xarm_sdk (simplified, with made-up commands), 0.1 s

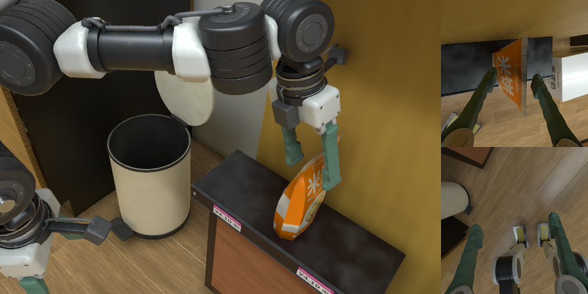R 353 34 593, 10 10 -99, 0 -99 -10, 124. L 736 159 689, 29 -7 -95, 49 -85 21, 66. Camera 527 -262 1142, 9 72 -69, 100 -7 6
right.set_servo_cartesian([353.2, 34.2, 592.8, -174.2, -5.6, -0.3])
right.set_gripper_position(850)
left.set_servo_cartesian([736.1, 159.4, 689.2, 167.4, -12.4, 32.9])
left.set_gripper_position(456)

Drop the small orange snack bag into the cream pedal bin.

right.set_servo_cartesian([353.2, 34.1, 592.9, -174.2, -5.6, -0.3])
left.set_servo_cartesian([744.2, 166.9, 689.2, 167.4, -12.9, 33.0])
